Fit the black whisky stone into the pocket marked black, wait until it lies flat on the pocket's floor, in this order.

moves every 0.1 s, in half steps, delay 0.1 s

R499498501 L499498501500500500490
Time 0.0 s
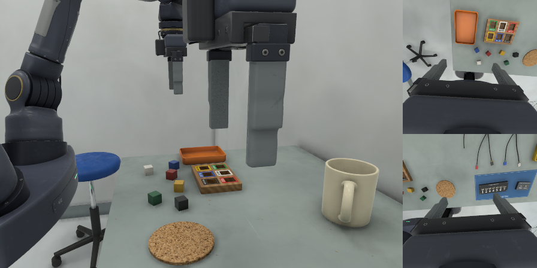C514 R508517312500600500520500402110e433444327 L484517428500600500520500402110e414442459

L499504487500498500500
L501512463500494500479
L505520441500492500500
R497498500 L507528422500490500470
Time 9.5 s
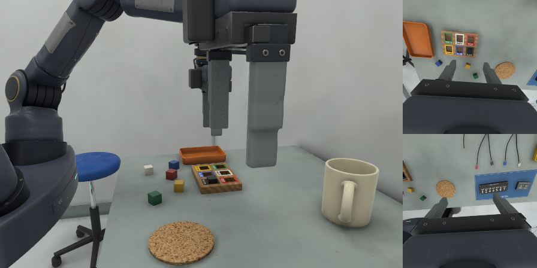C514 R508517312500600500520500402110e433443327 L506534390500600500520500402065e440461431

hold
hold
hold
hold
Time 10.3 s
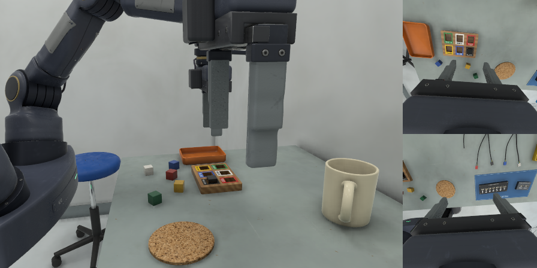C514 R508517312500600500520500402110e433443327 L506534390500600500521500402065e440461431

hold
hold
hold
hold
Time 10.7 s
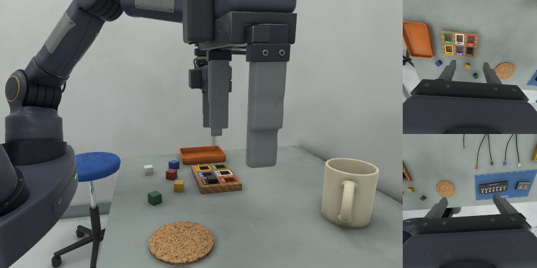C514 R508517312500600500520500402110e433443327 L506534390500600500521500402065e440461431

done
